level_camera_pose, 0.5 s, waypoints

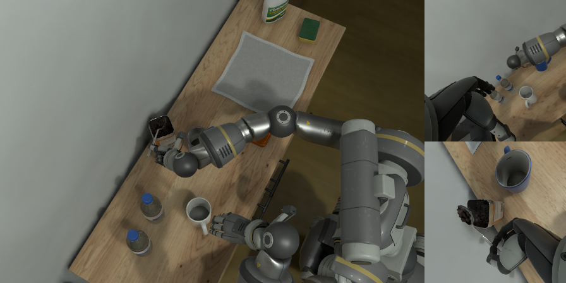R -196 1326 534, -89 20 41, 32 92 23, 0, tips 16 32 91, 17 42 91, 6 38 53, -9 36 47, -18 35 43. L 60 1080 218, 0 100 0, 88 0 -47, 81, tips 13 10 103, 18 -89 104, 3 -90 105, -11 -90 102, -24 -88 86. Camera 1470, 0 92 38, 100 0 0
R451831383411520541532592523000t500500500i500500500m500500500r500500500l500500500 L515770304500600500588500453081t500500500i500500500m500500500r500500500l500500500

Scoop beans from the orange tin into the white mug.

R466827360404520521526591532000t501511494i502489492r500499500
